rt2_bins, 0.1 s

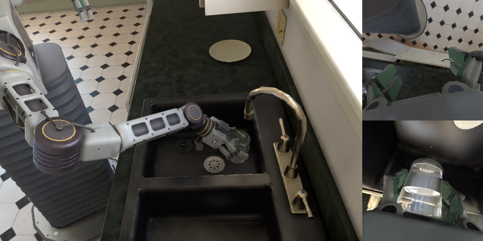R 637 -602 901, 63 -35 -69, 48 88 0, 75. L 350 127 1200, 0 0 -100, 0 100 0, 112. Camera 229 -1151 1702, 26 67 -69, 89 -44 -10

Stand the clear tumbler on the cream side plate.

0 129 141 141 127 127 132 106 128 128 128 128 128 128 0
